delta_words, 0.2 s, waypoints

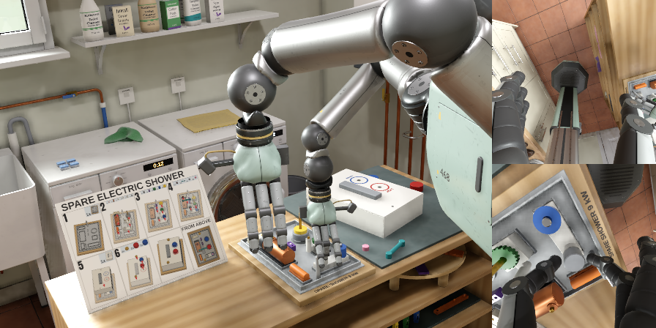R 156 819 1329, 1 99 -15, 11 -15 -98, 35, tips 0 -27 144, 23 89 139, 0 26 146, -23 91 139. L -5 464 862, 0 100 0, -15 0 99, 126, tips 0 76 145, 23 -74 147, 0 -74 147, -23 -74 147. Base. Camera 903, -2 38 92, 100 6 0

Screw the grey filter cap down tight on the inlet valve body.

R left 1 up 2 ccw 24 open 1t500500500i500512491m500500500r500508494 L right 0 tipaway 0 B500500500
